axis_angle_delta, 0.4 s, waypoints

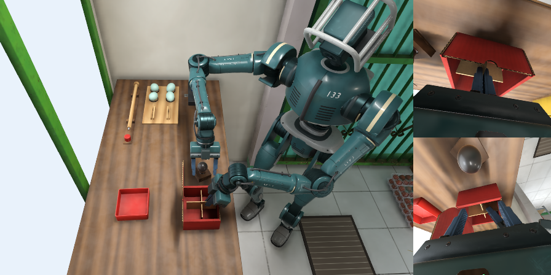R 513 -167 948, 29 30 -91, -72 69 -1, 70. L 571 -86 884, 31 -30 -90, 69 73 -1, 2. Base. Camera 1012 258 1878, -51 -43 -74, -69 72 5

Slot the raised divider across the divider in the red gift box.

right position: 0.0 0.0 0.0
left position: 0.0 0.1 -1.2; gripper: 0.0
base: 0.0 0.0 0.0
